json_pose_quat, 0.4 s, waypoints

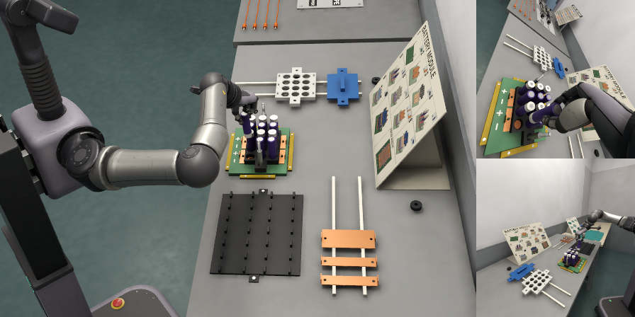R 509 -123 168, 4 3 -100, 98 18 4, 10, tips 13 23 105, 13 53 105, 6 38 53, -8 36 47. Base. Camera -195 -1310 1263, 36 65 -67, 82 -56 -9
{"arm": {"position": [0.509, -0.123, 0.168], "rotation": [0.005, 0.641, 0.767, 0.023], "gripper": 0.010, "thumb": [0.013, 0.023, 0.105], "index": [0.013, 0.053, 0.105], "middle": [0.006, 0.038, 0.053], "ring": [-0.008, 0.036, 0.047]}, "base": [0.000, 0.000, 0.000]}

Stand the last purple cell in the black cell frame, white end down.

{"arm": {"position": [0.509, -0.126, 0.131], "rotation": [-0.019, 0.642, 0.766, 0.017], "gripper": 0.000, "thumb": [0.014, 0.035, 0.102], "index": [0.014, 0.042, 0.102]}}
